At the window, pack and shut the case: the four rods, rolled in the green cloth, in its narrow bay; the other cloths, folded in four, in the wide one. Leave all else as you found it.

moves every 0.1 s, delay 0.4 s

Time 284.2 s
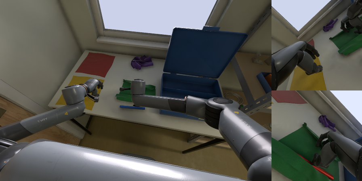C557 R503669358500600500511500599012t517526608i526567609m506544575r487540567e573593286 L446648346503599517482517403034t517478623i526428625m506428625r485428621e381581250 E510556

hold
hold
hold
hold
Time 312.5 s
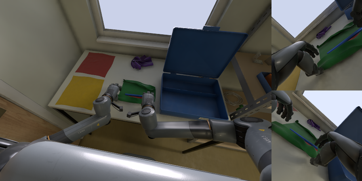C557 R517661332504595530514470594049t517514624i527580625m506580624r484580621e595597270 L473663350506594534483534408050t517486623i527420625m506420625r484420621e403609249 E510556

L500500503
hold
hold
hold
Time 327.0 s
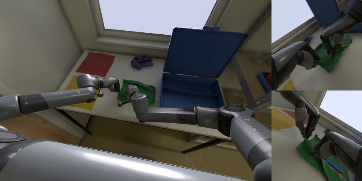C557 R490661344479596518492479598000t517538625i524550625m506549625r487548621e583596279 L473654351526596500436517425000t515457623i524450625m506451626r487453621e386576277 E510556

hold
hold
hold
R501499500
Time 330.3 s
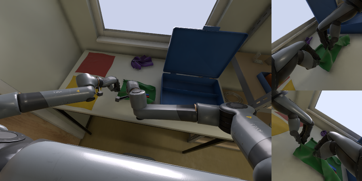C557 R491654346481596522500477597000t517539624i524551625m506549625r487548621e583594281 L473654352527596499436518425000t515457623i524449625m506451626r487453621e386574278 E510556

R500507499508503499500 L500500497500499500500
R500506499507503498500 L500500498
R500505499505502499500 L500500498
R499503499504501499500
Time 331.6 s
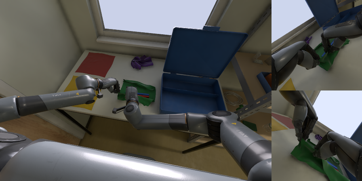C557 R491659346490587547506453588000t517539624i524550625m506549625r487548621e576601277 L473654349527596500437517425000t515457623i524449625m506451626r487453621e386576275 E510556

R505499506t500490500i501510500m500509499r499506500
R507499503t500496500i500503500
R509499500r500501500
R509500499
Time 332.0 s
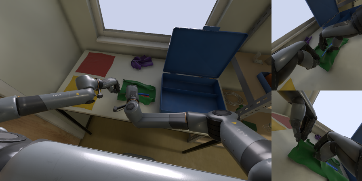C557 R491659349490587547506453588012t517533623i525562625m506561625r486564621e576601278 L473654349526596500437517425000t515457623i524449625m506451626r487453621e386576275 E510556

R509500499e508496500
R509500499e508496500
R508500499e507497499
R506501498
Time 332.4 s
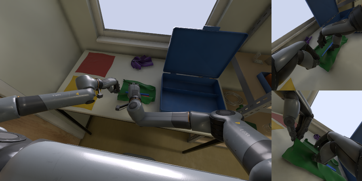C557 R495659350490587547506453588025t517526623i525568625m506567624r486567621e578600278 L473654349527596500437517425000t515457623i524449625m506451626r487453621e386576275 E510556

R504500499
hold
hold
R500500500
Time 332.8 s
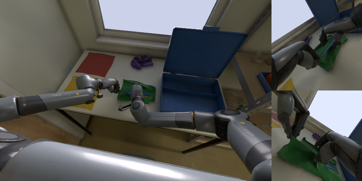C557 R498659349490587548506453588025t517526623i525567625m506567624r486567621e582599277 L473654349527596500437517425000t515457623i524449625m506451626r487453621e386576275 E510556

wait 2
R502500499
R503500499
R505501498
R507501498
R508501498
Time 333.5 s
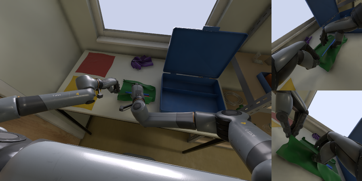C557 R499659349490587547506453588025t517526623i525567625m506567624r486567621e583599277 L473654349527596500437517425000t515457623i524449625m506451626r487453621e386576275 E510556

R509500498
R510500498
R510501498
R509501498
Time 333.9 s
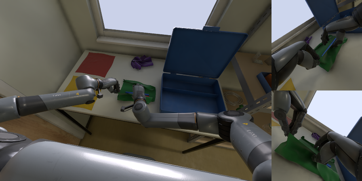C557 R501660349490587547506453588025t517526623i525567625m506567624r486567621e584598276 L473654349527596500437517425000t515457623i524449625m506451626r487453621e386576275 E510556

R509500498e508496499
R509500498e507496500
R508500499e506497499
R505500499
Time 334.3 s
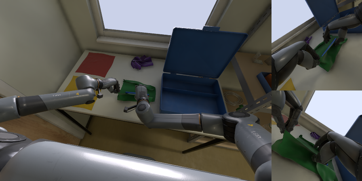C557 R505660348490587548506453588025t517526623i525567625m506567624r486567621e588598275 L473654349527596500437517425000t515457623i524449625m506451626r487453621e386576275 E510556

R504500499
hold
hold
hold
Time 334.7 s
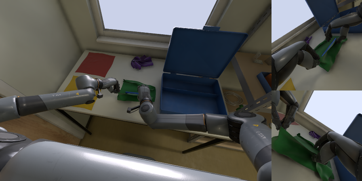C557 R509660347490587547506453588025t517526623i525567625m506567624r486567621e591596274 L473654349527596500437517425000t515457623i524449625m506451626r487453621e386576275 E510556

R502500500500501500500 L501500500500499501500
R503500500499502500500 L501500500501498501500
R505499500499502499500 L501500499501496501500
R506499500499502498500 L501499499501494501500
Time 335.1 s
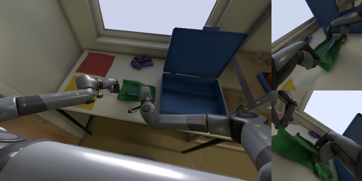C557 R510660347490587547506453588025t517526623i525567625m506567624r486567621e592596274 L473654349527596500437517425000t515457623i524449625m506451626r487453621e386576275 E510556

R507500500498503498500 L501500499502493502500
R508500501498503498500 L502500500503492502500
R509500501498503498500 L502500500503491502500
R510500500498502498500 L501500500502491502500
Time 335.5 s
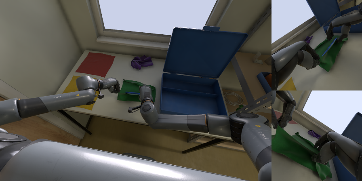C557 R511660347491588547508454588025t517526623i525567625m506567624r486567621e592596273 L473654349525597501439517423000t515457623i524449625m506451626r487453621e386579273 E510556

R510500500498502498500 L501501500502491502500
R510500500498502499500e504496501 L501500500503492502500
R508499500498502499500 L501500500503493502500
R507499500 L502500499502493502500
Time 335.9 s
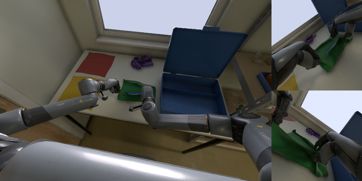C557 R515660347496589545510456589025t517526623i525567625m506567624r486567621e593596273 L474654349522597507448518417000t515457623i524449625m506451626r487453621e388587266 E510556

R505500500 L501500499501495502500
R504500500499500499500 L501500500501497501500
R502500500 L500500500501498500500
L500500500
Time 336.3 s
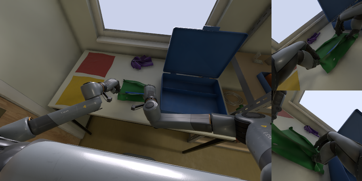C557 R519660347499591542512459590025t517526623i525567625m506567624r486567621e595594273 L474654350518597513458520412000t516457623i524449625m506451626r487453621e391595261 E510556

hold
hold
hold
R500501501498500501500
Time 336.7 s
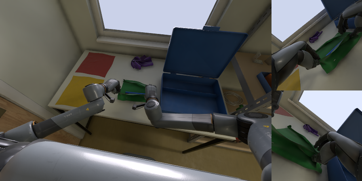C557 R521660347500591541512459591025t517526623i525567625m506567624r486567621e596594273 L474654350516597516463521410000t516457623i524449625m506451625r487453621e393598258 E510556

R500501501494500501500
R500501503490500500500
R500501504487500500500
R500502504486500501500e499491509
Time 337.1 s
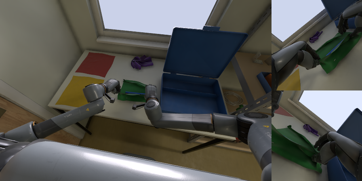C557 R521660347500591541512459591025t517526623i525567625m506567624r486567621e596594273 L474654350516597516463521410000t516457623i524449625m506451625r487453621e393598258 E510556

R500502503487501501500e499490510
R500501502489501501500
R499500501492500501500
hold
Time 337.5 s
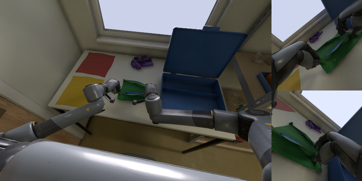C557 R520661348499597525512475596025t517526623i525567625m506567624r486567621e596592274 L474654350516597516463521410000t516457623i524449625m506451625r487453621e393598258 E510556

hold
R500500500
hold
hold
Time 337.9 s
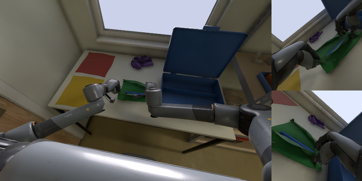C557 R520662348497599511513489599025t517526623i525567625m506567624r486567621e595589277 L474654350516597516463521410000t516457623i524449625m506451625r487453621e393598258 E510556

R500500499t500505500i500495500m500496500r500494500
R500500498
R500501497i500495500m500496500
R500501497t500504500i500495500m500495500r501494500
R500500498499500500500t500503500i500495500r500494500
R500500498t500503500i500495500m500495500r501494500
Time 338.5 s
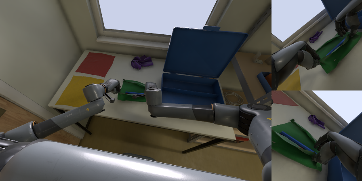C557 R520662348497599511513489599021t517528623i525565625m506566624r486565621e595589278 L474654350516597516463521410000t516457623i524449625m506451625r487453621e393598258 E510556

R500500498t500504500i499494500m500495500r501494500
R500500497500500499500i499495500m500495500r501494500
R500500498t500504500i499494500m500495500r501494500
R499500498t500504500i499494499m500495500r501494499
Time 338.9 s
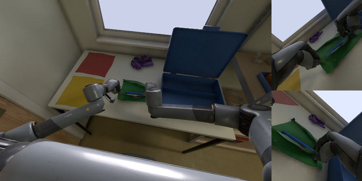C557 R520662347497599511513490599010t517533623i525559625m506560624r486558621e595589277 L474654350516597516463521410000t516457623i524449625m506451625r487453621e393598258 E510556

Rt500504500i499494499m500495500
R500500499t500504500m500495500
Rt500506500m500495500
hold
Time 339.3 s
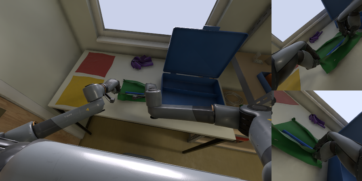C557 R520662346498599511513490599001t517537623i524553625m506554625r487551622e596589277 L474654350516597516463521410000t516457623i524449625m506451625r487453621e393598258 E510556

Rt501509497i500494498m500497498
Rt502519493i499488495m500493496
Rt504528488i499483493m500490495
Rt504530487i499482492m500490495
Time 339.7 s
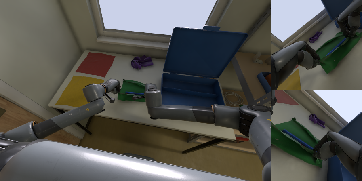C557 R520662345498599511513490599000t516537625i524551625m506550626r487547621e596589277 L474654350516597516463521410000t516457623i524449625m506451625r487453621e393598258 E510556

hold
hold
hold
hold
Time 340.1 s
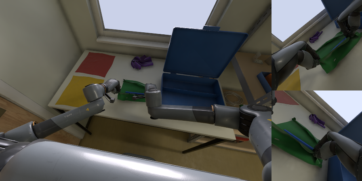C557 R520662346498599511513489599000t515538624i524549624m506550625r487547621e596589277 L474654350516597516463521410000t516457623i524449625m506451625r487453621e393598258 E510556

hold
hold
hold
hold
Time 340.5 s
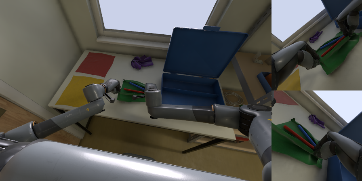C557 R520661346499599511513489599000t515541623i524549624m506550626r487547621e596589277 L474654350516597516463521410000t516457623i524449625m506451625r487453621e393598258 E510556

hold
hold
hold
hold
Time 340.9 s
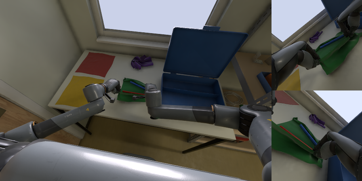C557 R520662345498599511513490599000t515541623i524549624m506550626r487547621e596589277 L474654350516597516463521410000t516457623i524449625m506451625r487453621e393598258 E510556

hold
hold
hold
R500499500 L500500500500499501500
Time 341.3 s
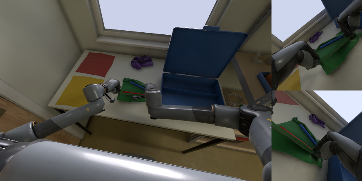C557 R520662345498599511513490599000t515541623i524549624m506550626r487547621e596589277 L474654350516597516463521410000t516457623i524449625m506451625r487453621e393598258 E510556

R500498501 L500501501499498502500
R501496502 L501501502499496502500
R501494502500500499500 L501501503499495503500
R500493502 L501502504499494504500
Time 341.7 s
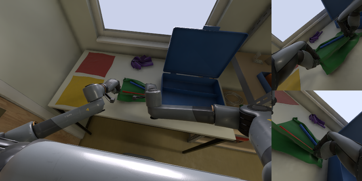C557 R520662345498599511513490599000t515541623i524549624m506550626r487547621e596589277 L474654350516597516463521409000t516457623i524449625m506451625r487453621e393598258 E510556

R500493502500501498500 L502502505499493504500
R501494502 L502501504499494504500
R500494501 L501501503498494503500
R500495501 L501501503499495502500
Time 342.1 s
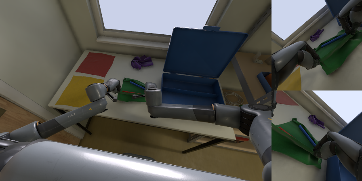C557 R520660346499599511513490599000t515541623i524549624m506550626r487547621e596589277 L474654351511598515468518407000t516457623i524449625m506451625r487453621e395600259 E510556

R500497501500500499500 L501501502500497502500
R501499501
hold
R500499500
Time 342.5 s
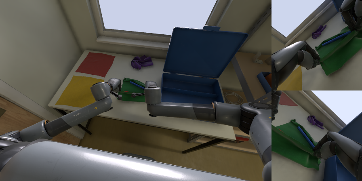C557 R521657347501599511514489599000t515541623i524549624m506550626r487547621e596588278 L475655352505599514476514404000t515457622i524449625m506451626r487453621e399604261 E510556

Lt505478490
hold
hold
R500499498 L500498499e497496502
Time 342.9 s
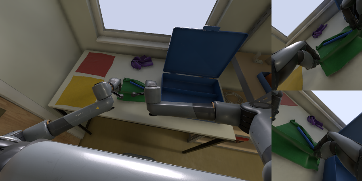C557 R521657347501599511514489599000t515541623i524548624m506550626r487547621e595587278 L475655353503599514477514404000t515456622i524449625m506449626r487453621e401605262 E510556

R499498495 L499497496499500500500e496496501
R499496492500501500500 L499496493e496497498
R499495490 L498495491499499500500
R498495488e503498499 L498495489498499501500
R498496486e503498498 L498495487
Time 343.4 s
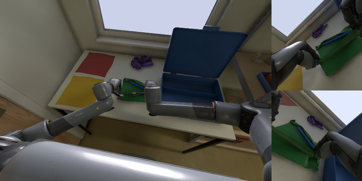C557 R521657347501599511514489599000t515541623i524548624m506550626r487547621e596587278 L475655353503599514477514404000t515456622i524449625m506449626r487453621e400605262 E510556

R498497485e503500497 L498497486498499500500
R498499484499500500500 L498498485
R498501484 L497500485498499500500
R497502484 L497502486498499501500
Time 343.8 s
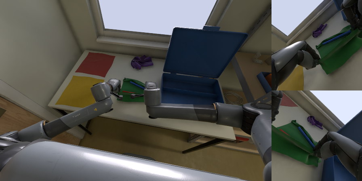C557 R520655343501599511514489598000t515541623i524548624m506550626r487547621e597587278 L474653349502599512478512403000t514456622i524449625m506449626r487453621e399603261 E510556

R497504485499500500500 L497504487499499501500
R497505486498500500500 L497505487499499500500
R498506487498500500500 L498505489499498500500
R498505489 L499505490
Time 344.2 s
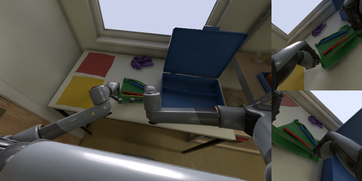C557 R519654336501599510514490598000t515541623i524548624m506550626r487547621e598588276 L473653343502600509479510403000t514454622i524450625m506448627r487453621e397602257 E510556

R499504492499500500500e500500500 L499505493499499500500
R499504495 L499504495
hold
hold
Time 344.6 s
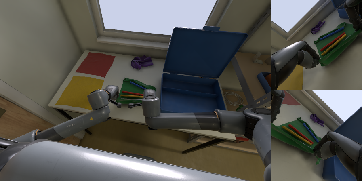C557 R518656330501600508515492599000t515541623i524548624m506550626r487547621e598590274 L472655337502600508481508402000t514454622i524450625m506447628r487453621e396602253 E510556

hold
L500500500
hold
R500500499
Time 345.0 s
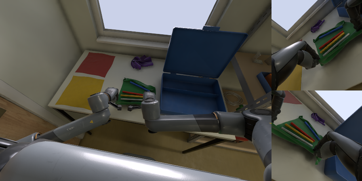C557 R517658328501600507515493599000t515541623i524548624m506550626r487547621e598590274 L472656335501600507482507402000t513454621i524450625m506447628r487453621e396603251 E510556

R500501498 L499501498
R500502496 L499503497
R499503494501500500500 L499505495
R499504492502500500500 L499506493
R499505490503500500500 L499508492
R498506489503500500500 L498509491
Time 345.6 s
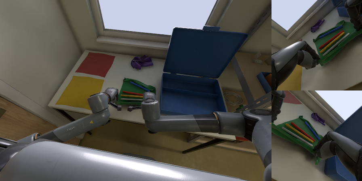C557 R517658327501600507515493599000t515541623i524548624m506550626r487547621e598591274 L471656335501600507482507402000t513454621i524450625m506447628r487453621e396603251 E510556

R498506489503500500500 L498509490
R499506489503500499500 L498509491
R499505491503500499500 L498508492
R499505492503500500500 L498507493
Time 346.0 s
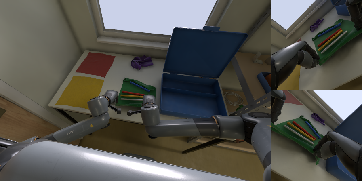C557 R516660324501599511515489598000t515541623i524548624m506550626r487547621e598592272 L471660331501600507482507402000t513454621i524450625m506447628r487453621e396603248 E510556

R499503494502500500500 L499506494499500500500
R500503496e499500501 L499504496
R500501498
hold
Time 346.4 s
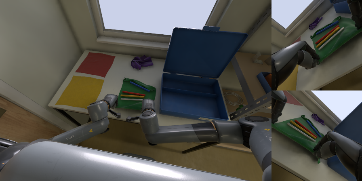C557 R516662320502599515514485598000t515542623i524549624m506550626r487547621e597595270 L470663328501600507482507402000t513454621i524450625m506447628r487453621e396603244 E510556

hold
hold
hold
Lt506485493i499512495m500510494r500498501
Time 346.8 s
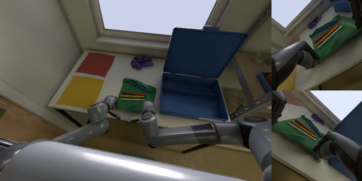C557 R515663318502599517515483598000t515542623i524549624m506550626r487547621e597596270 L470664326502600506482506402000t513454621i524450625m506447628r487453621e395603243 E510556

L500499499t504499499i500499499m500498498r499491501
Lt503515502i501487500m500489498r498480502
Lt502519502i501485501m500487499r499486500
Lt503521502i502483499m500486498
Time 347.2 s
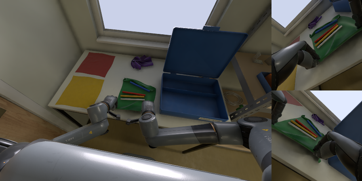C557 R515663318502599516514483598000t515542623i524549624m506550626r487547621e597596270 L470665326502600506482506402000t514454621i524450625m506447627r487453621e395603243 E510556

Lt501511501i501491500m500494499r500496499
Lt501503501i500497500
Lt500499500i500501500
hold
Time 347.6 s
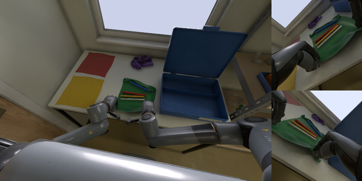C557 R515663318502599516514483598000t515542623i524549624m506550626r487547621e597596270 L470664326501600506482506402014t516468623i525438625m506436626r486436622e395603243 E510556

L500499499
L500498498
hold
L499499499
L499499499
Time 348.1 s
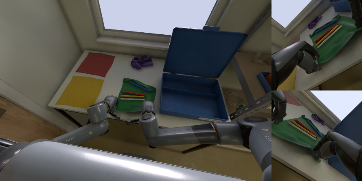C557 R515663318502599516514483598000t515542623i524549624m506550626r487547621e597596270 L470664326501600506482506402025t517474624i525433625m506432625r486433621e395603243 E510556

L500499499
hold
hold
L500494500t500504500i500496500m500497500r500496500e497497503
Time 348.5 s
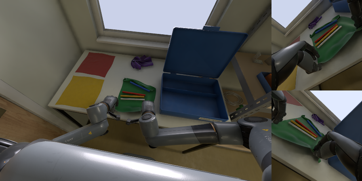C557 R515663318502599516514483598000t515542623i524549624m506550626r487547621e597596270 L470664326501600506482506402024t517473623i525433624m506432625r486433621e395602243 E510556

L501486500t500509500i501491500m500491500r499490500e495495505
L502478503t500514500i501486500m500486500r499489500
L504475508498501500500t500517500i502483500m500483500r499487500
L511478520495504500500t500516500i501485500m500485500r499486500
L518484532492506500500t500510500r499488500
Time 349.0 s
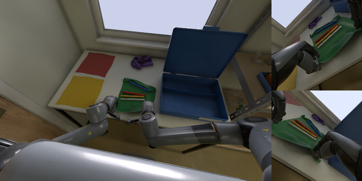C557 R515663318502599516514483598000t515542623i524549624m506550626r487547621e597596270 L470663325501600506482506402025t517474623i525432624m506432625r486432621e394602243 E510556

L522490538490507500500t500505500
L523494539490508500500i500499500
L525496537491508500500e521499550
L526499535491508500500
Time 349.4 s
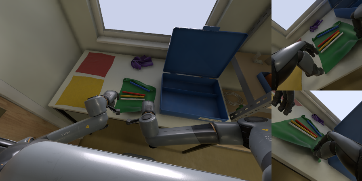C557 R515663318502599517514483598000t515542623i524549624m506550626r487547621e597596270 L471654328502600504481504402056t517489624i527417625m506416625r484420621e394601250 E510556

L527503534491508500500
L528506533492508500500
L527508528493507501500
L524508523494507501500
